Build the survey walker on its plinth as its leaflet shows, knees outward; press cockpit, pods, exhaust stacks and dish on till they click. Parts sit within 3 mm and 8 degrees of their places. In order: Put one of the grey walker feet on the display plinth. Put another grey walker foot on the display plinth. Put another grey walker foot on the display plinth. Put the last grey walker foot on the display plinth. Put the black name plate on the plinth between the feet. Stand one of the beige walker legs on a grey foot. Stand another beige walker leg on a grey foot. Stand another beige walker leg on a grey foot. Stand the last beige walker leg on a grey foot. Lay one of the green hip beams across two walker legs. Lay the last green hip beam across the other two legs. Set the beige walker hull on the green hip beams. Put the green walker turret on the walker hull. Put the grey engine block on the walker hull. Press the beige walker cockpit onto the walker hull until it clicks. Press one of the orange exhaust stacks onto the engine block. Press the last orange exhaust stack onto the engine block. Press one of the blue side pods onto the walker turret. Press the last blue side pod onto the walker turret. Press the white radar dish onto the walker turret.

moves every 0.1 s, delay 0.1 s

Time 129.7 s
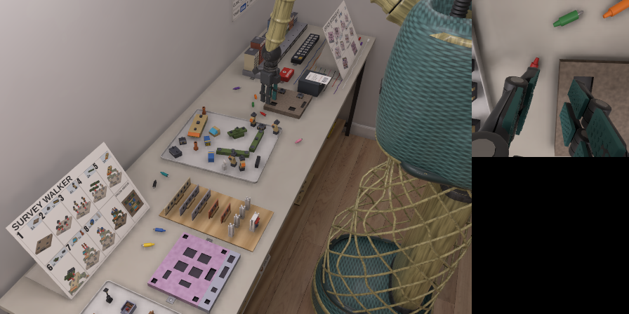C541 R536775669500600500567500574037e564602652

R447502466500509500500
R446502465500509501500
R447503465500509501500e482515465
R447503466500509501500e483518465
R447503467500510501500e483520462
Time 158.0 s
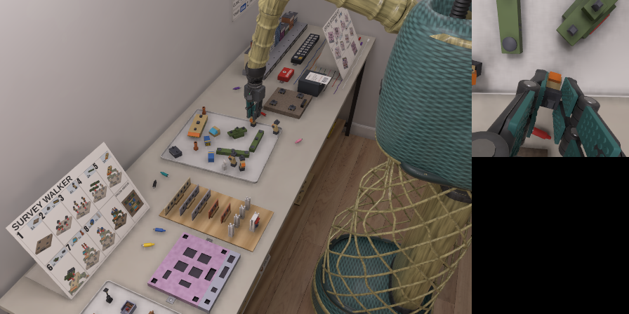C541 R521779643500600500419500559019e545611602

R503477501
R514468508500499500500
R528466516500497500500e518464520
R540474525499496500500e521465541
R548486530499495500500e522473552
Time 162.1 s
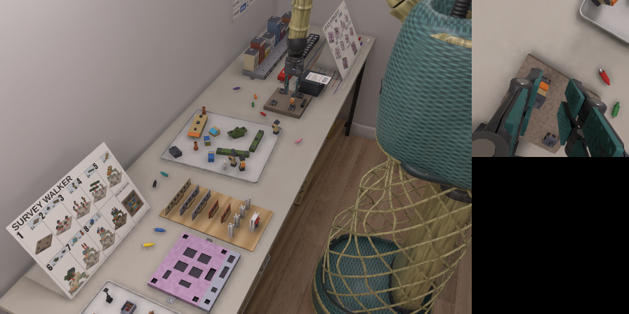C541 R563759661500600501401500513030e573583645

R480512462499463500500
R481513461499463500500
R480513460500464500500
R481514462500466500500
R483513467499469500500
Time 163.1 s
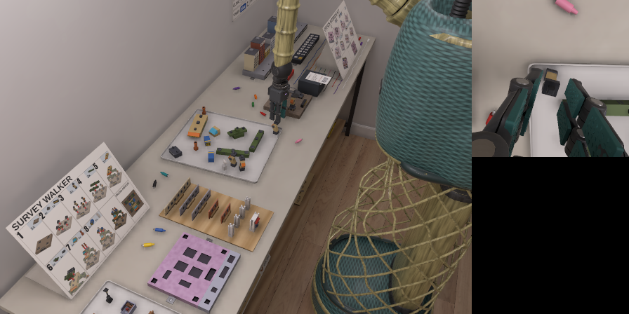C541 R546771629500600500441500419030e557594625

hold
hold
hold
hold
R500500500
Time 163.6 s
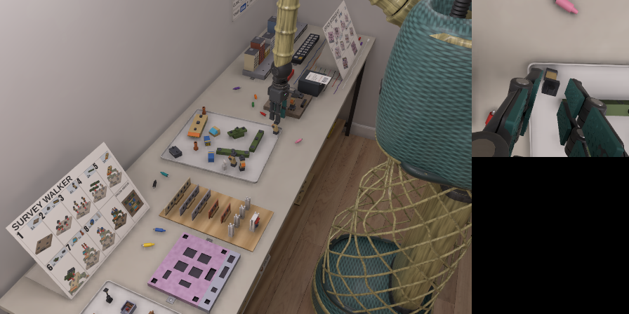C541 R546771629500600500441500419030e557593625

hold
hold
R501509500
R501517500
R500519500
R499516500500500501470
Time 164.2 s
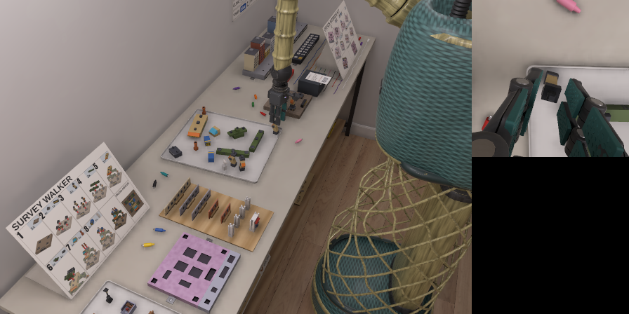C541 R546776630500600500441500419030e555597626

R500509499
hold
hold
R500498500
R500489500
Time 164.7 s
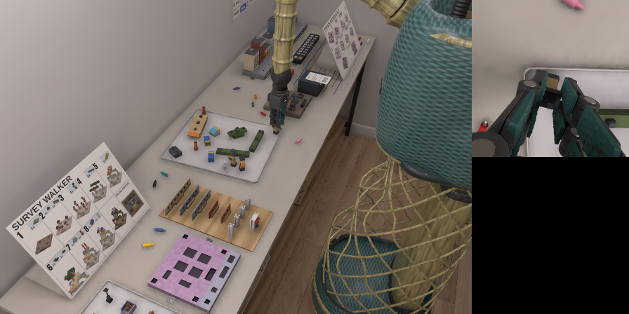C541 R546779629499600500441500419019e554601629

R500476500
R501461502500502500500
R505452506500505499500e520456478
R511455521500512499500e523459488
R518464536500521500500e524468504
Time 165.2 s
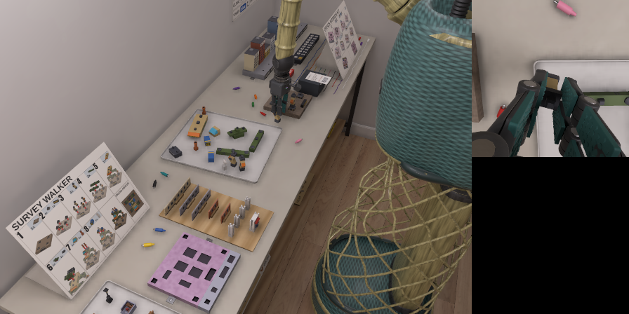C541 R547761632499600500437500423019e561587623

R523475547499527500500e522479518
R525484552499529500500e518487523
R526490552500530499500e515493524
R526492551501531499500e512497522
R526493552501531499500e510499519
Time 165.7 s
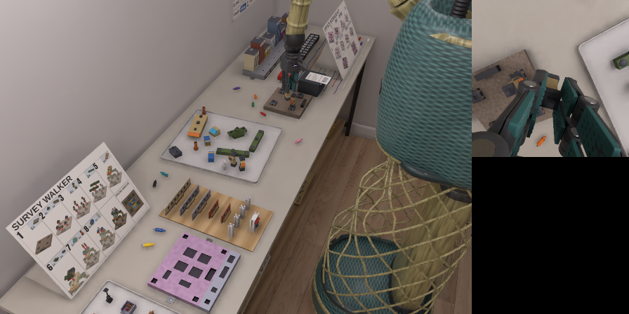C541 R562750661499600499404499471019e574575636

R526493552501531499500e508501517
R527495553501530499500e505504516
R526499553501530500500e501509517
R525508550501530500500e498517523
R523519545501527499500e498524529
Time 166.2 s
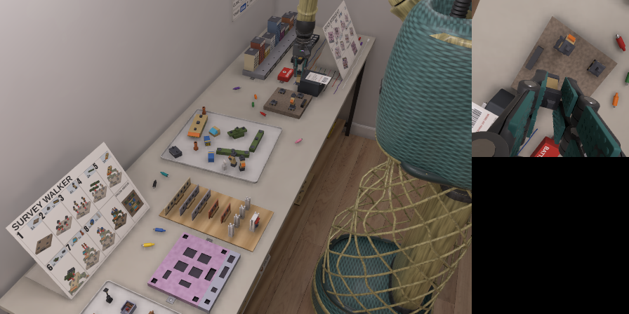C541 R575748687499600500403499522019e577577645

R516532530500517499500e499530536
R508540515500508500500
R502533504501503500500
R500521499
R499511498
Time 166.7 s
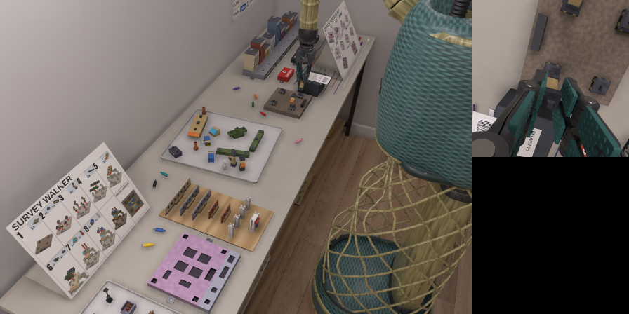C541 R581766698500600500410500544019e577593663

R500506498
R500503499
hold
hold
hold
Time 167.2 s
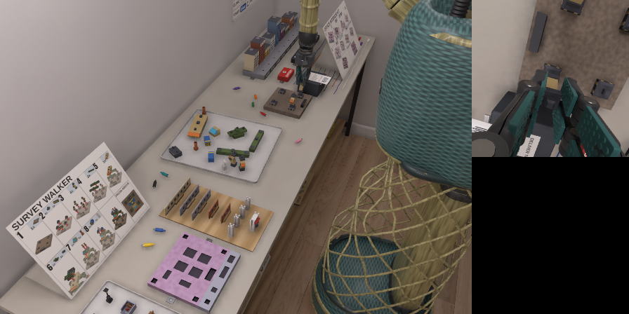C541 R581768698500600500410500544019e578594665

hold
hold
R500499499
hold
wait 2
R500501499
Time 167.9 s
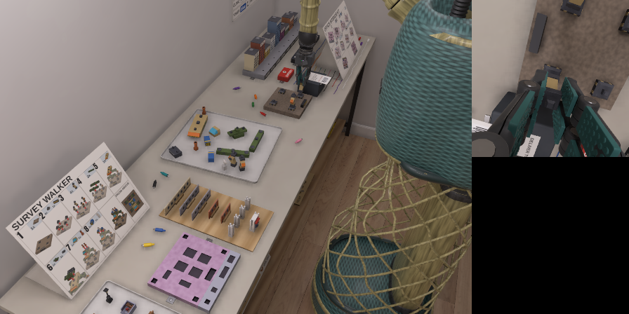C541 R581767698500600500410500544019e578594665

R499503499
R499505499
R500506499
R500507500
R500508500
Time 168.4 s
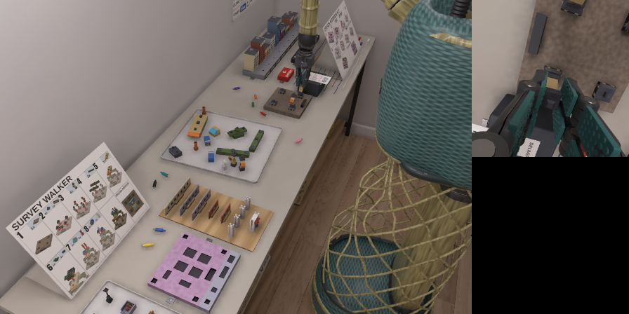C541 R581770697500600500410500544019e578597667

R500506499
hold
hold
R500502500500500500500
hold
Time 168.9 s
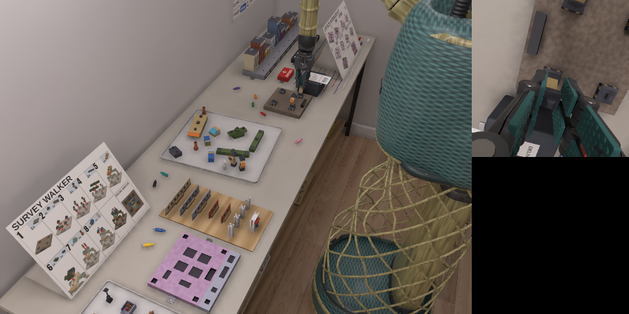C541 R581771697500600500410500544019e578597668

R500501500
R500501499500500500511
hold
hold
hold
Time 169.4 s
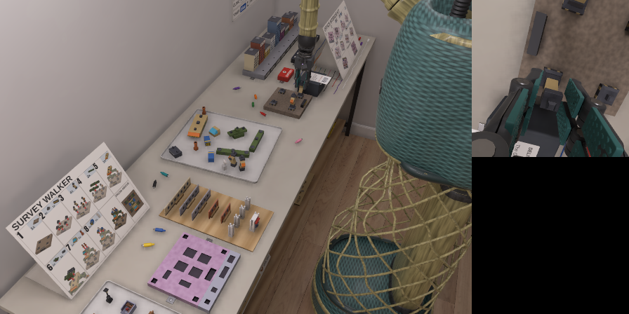C541 R581772697500600500410500544030e578597668

R500497500
R500488500
R500478499e497484482
R499469497e495478473
R498464496e494475467
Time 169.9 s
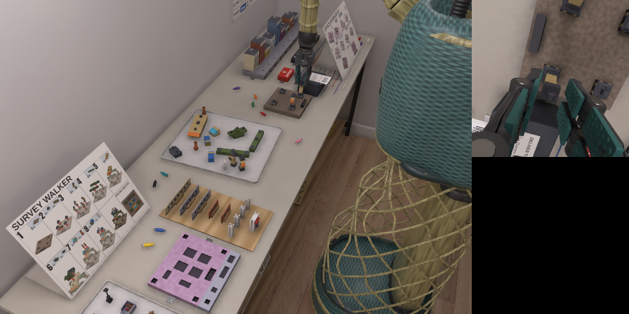C541 R581765697500600500410500544030e577594664

R495460492e493473460
R494460488500500499503e492473455
R494467488500500499503e494479461
R495477490500500500503e495486471
R498489496e497494484
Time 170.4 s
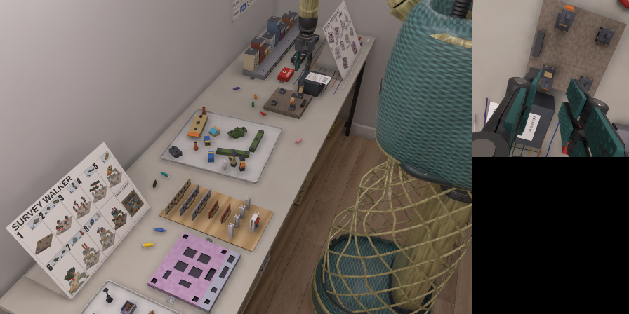C541 R578746692500600500410500544033e575579644

R499497499e498499495
Re499501499
hold
R500499499
hold
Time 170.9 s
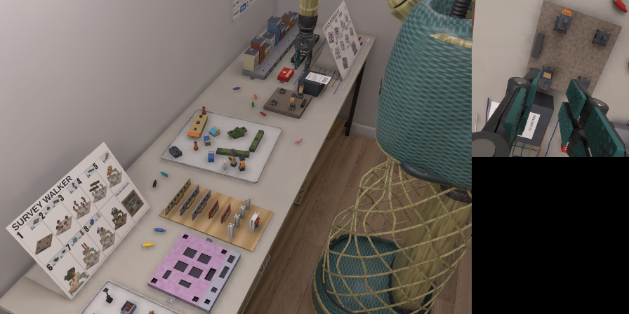C541 R578744692500600500410500544033e574578640

hold
hold
hold
R497502497500499500500
R491506494500498501500
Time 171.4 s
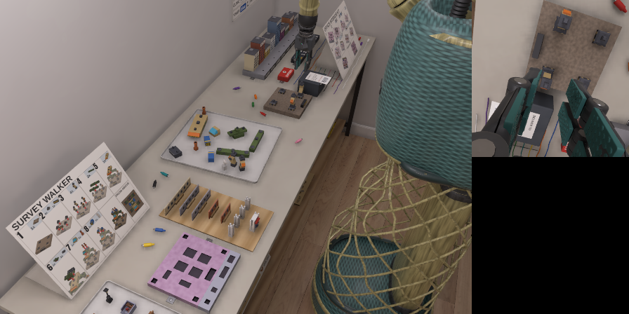C541 R577744692500600500410500544033e574578640

R485510490501496502500
R479513486501495503500e497505502
R474515481501493503500e494507501
R470518475502492503500e495508503
R467520469502491504500e496509505
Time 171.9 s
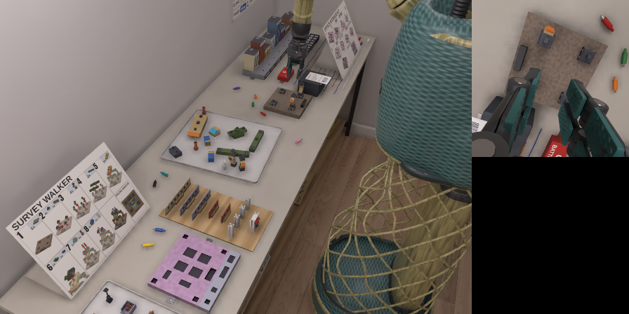C541 R566751684496600502406496535033e572581641

R466521464501491504500e496510506
R465520459501490503500e496510508
R465520453501490502500e496511509
R466518447501490502500e497512510
R469516441500489500500e497512511
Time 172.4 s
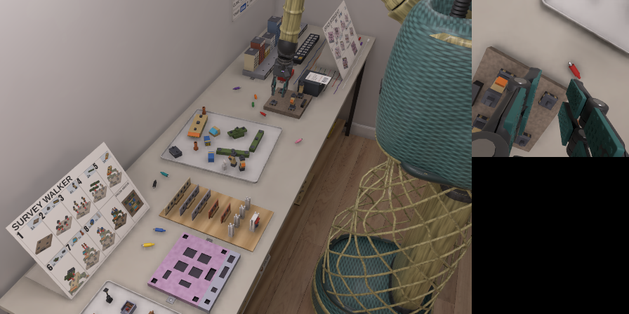C541 R546764660490599503402490515033e567588642

R472513434498488498500e496513511
R476509432497489498500e493514503
R479505430497489497500e493514502
R477501429497489496500e491515500
R473498432498490497500e489516496
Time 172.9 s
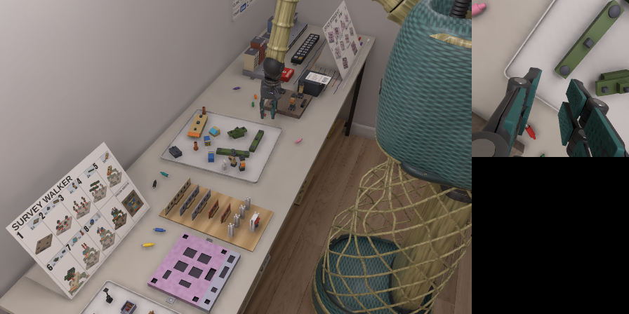C541 R533768626495600499400495496033e565594645

R470496435500491498500e487517493
R468493437501492499500e487517491
R471491439501493499500e487516490
R475489443500494500500e489515490
R478487448500494500500e490513491
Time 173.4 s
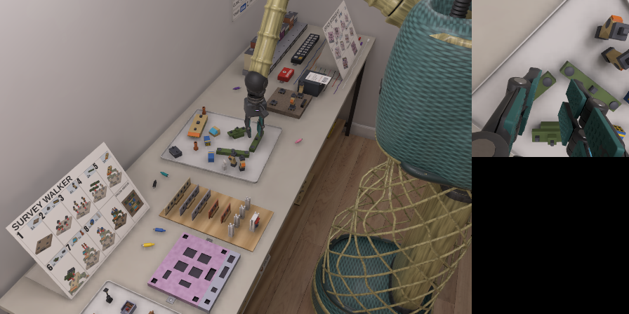C541 R517764592500600500402500481033e558603640

R482487454500495500500e491512492
R485487460500496500500e493510493
R489489466e495508496
R492490473500498500500e496507496
R494492481e497504497
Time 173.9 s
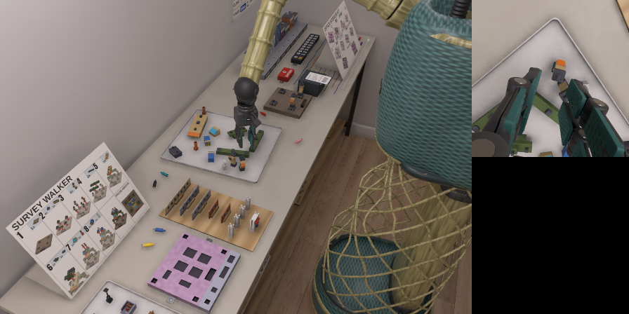C541 R509757569500600500403500474033e553609635

R496495489e498503499
R498497495
hold
hold
hold
R501502500
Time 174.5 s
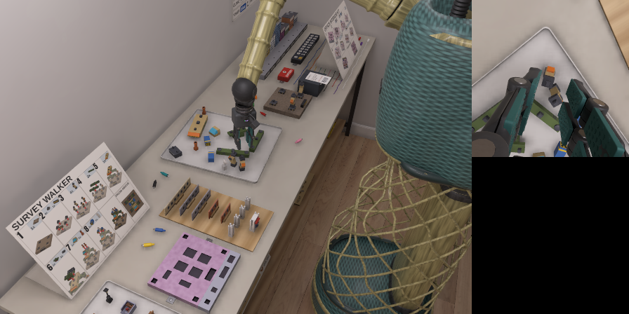C541 R507755565500600500404500473033e552610634

R501509500499499500500
R500517500
R500521500
R500523499
R500524499e493516494
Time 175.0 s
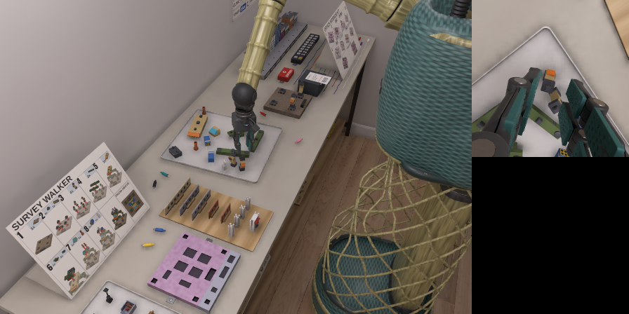C541 R507762565500600500404500472033e550614633

R500524500500499501500e493517495
R500523500e493517494
R501523500e493517493
R500520500
R500515500500500500467
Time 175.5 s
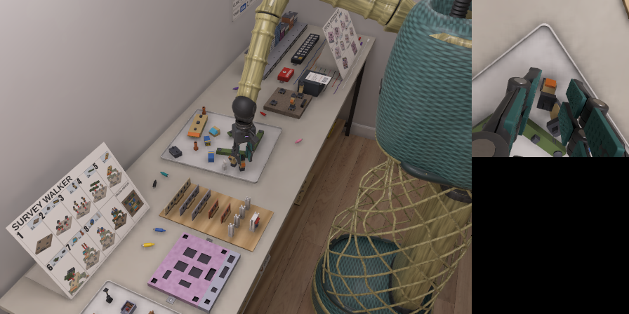C541 R507775565500600499404500471033e546623630

R500507500
R501502500
hold
R500498499
R500489500
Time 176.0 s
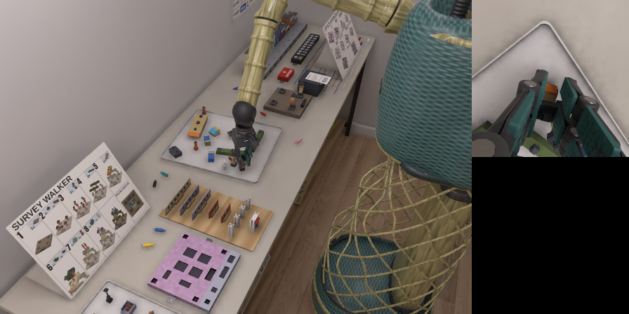C541 R508779565500600499404500471018e545626629

R501478503500501500500
R505468515500503500500e513475519
R510466530500506500500e519472529
R515474545500509500500e523473536
R518485553500510499500e524480538
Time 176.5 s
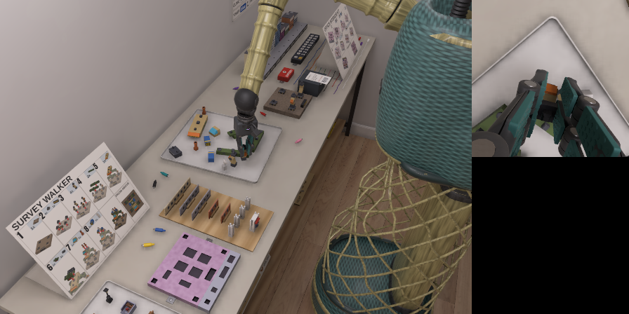C541 R510767572499600499403499476018e551616636

R518493555500510499500e523486537
R518498556500510499500e523489536
R518499557501511499500e524491535
R518500556501511500500e525493535
R518500556501510500500e526493534
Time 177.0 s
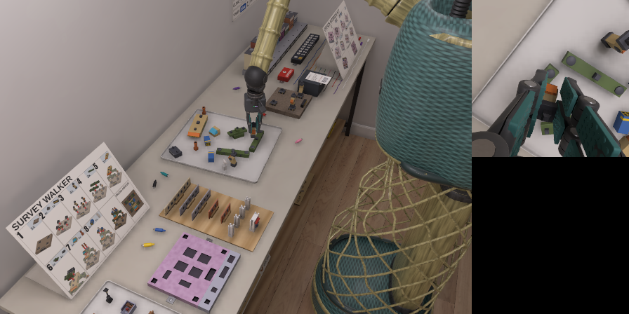C541 R520763602500600499400500495018e564607656

R518499556500510500500e528494534
R518499555500511499500e530496534
R518499556501511499500e531497533
R518500556501510500500e532498532
R518500556501510500500e533499531
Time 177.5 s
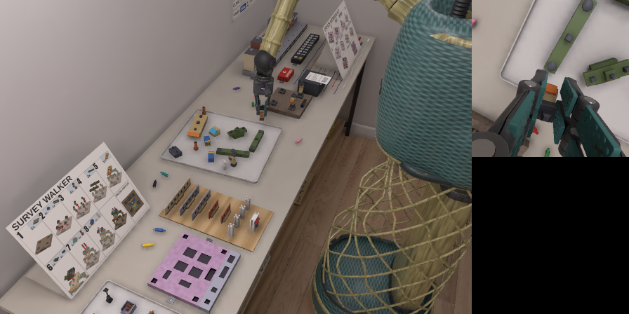C541 R530763633500600499401500515018e581605676

R518499556501511500500e535500530
R518499555500511500500e536501529
R518500555500510500500e536503528
R517502553501510499500e533505525
R514506543501508499500e525507519
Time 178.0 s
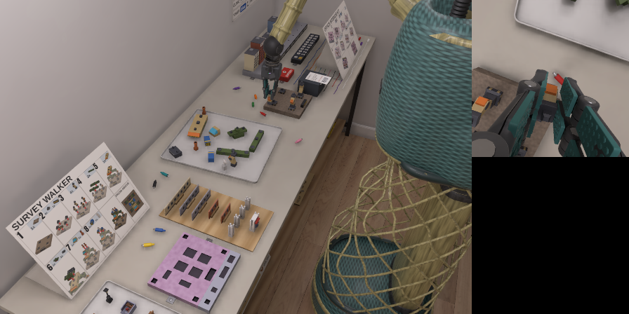C541 R541763666499600499407500536018e605606696

R510509531501506500500e515508512
R505510516501504500500
R501508506
R500504501
hold
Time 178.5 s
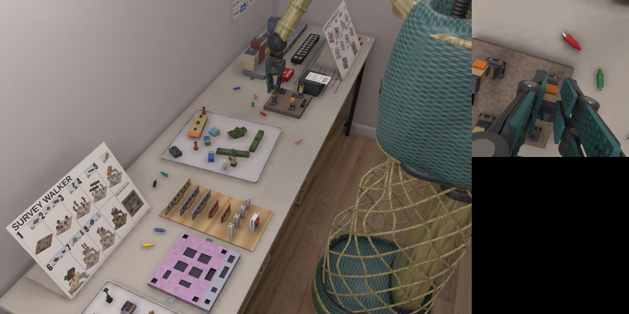C541 R545767678500600500410500544018e609609699

hold
hold
R500501500
R499502500499500501500
R500504500
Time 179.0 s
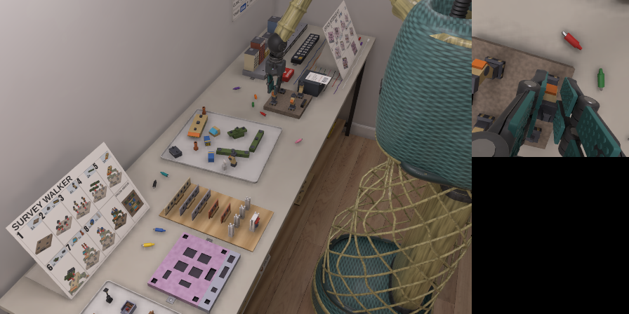C541 R545768679500600500410500544018e608610699

R501505500
R500507499
R499508499
R500506499
R500501500
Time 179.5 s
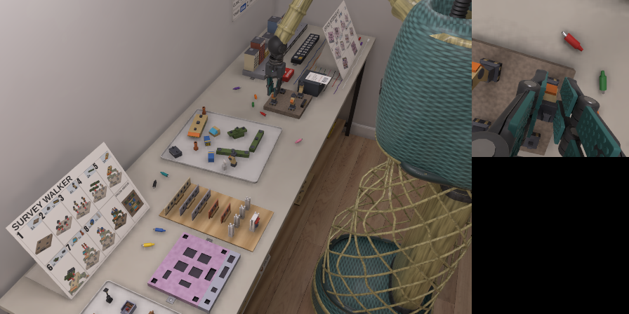C541 R545771679499600499410499544018e607612699

hold
hold
R500501500500500500511
hold
hold
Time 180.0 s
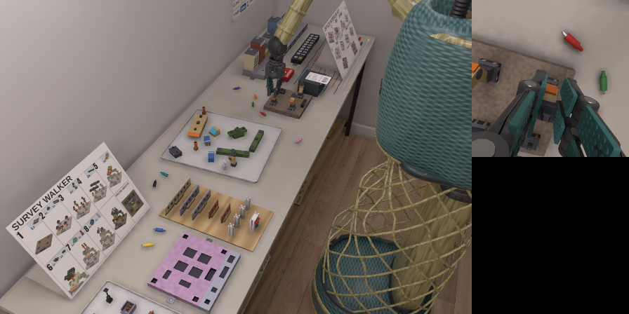C541 R545771679499600499410499544018e607612699

hold
R500497499
R500487499
R499476496e512486501
R493468483e507480495
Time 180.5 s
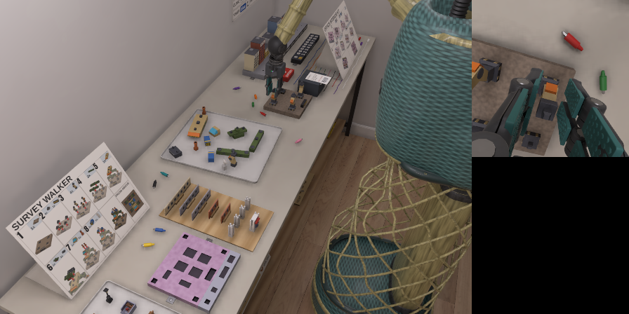C541 R545770679499600499410499544030e608611699

R486467468e494478486
R479478454e475482476
R476492446e461490470
R475503443e455497467
R475506444e455502465
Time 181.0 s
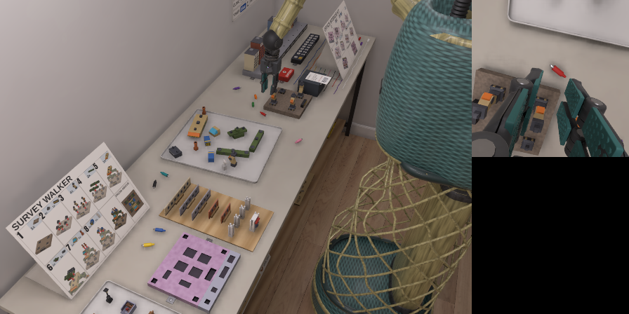C541 R536757660499600500410499544030e600601690

R476508444e457504464
R476508444500500500500e459506463
R476508444e461507462
R475508444e463508462
R475508444e466510462
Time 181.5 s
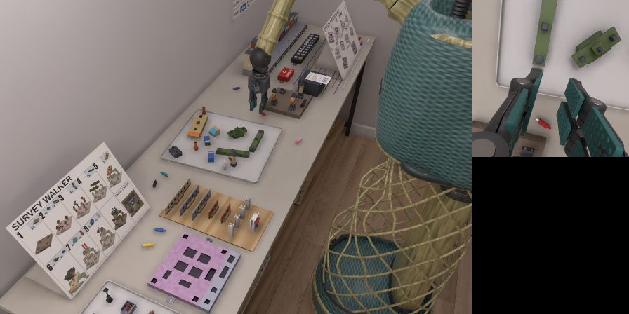C541 R521762627500600500410500544030e572604665

R476508444e468511461
R476508444e470512460
R475507444500500500503e473513462
R475508444e475515462
R477508447e477515462
